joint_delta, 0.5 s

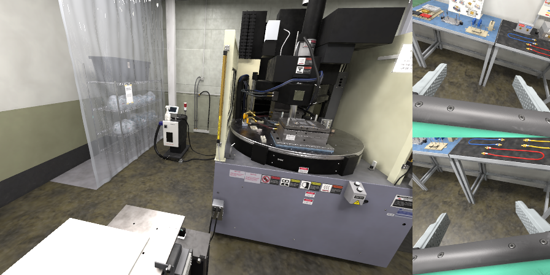R joints 8 57 0 133 -138 67 29, 561 -359 1189, 84 14 -53, 17 -99 0, 110. L joints 31 51 -14 132 -145 74 36, 604 308 1279, 91 -13 -39, -14 -99 0, 110. Torso joints 784. Base. Camera 414 1124 1544, -93 13 -35, 12 99 5

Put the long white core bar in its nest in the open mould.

R498501503503500501502500 L498502503503501500501500 B625504614
